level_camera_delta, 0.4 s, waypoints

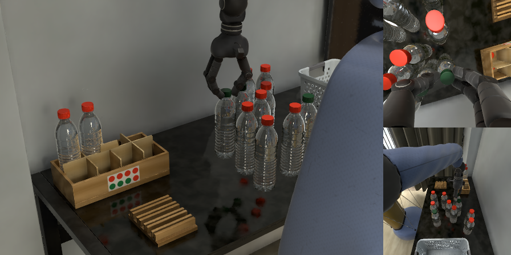R 92 668 1522, -6 100 -1, -96 -7 -26, 26, tips 0 -27 176, 15 21 178, -15 22 178. Camera 1643, -1 46 89, 100 2 0

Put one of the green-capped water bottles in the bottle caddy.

R500494500500500500481t500521493i500483495m500485495
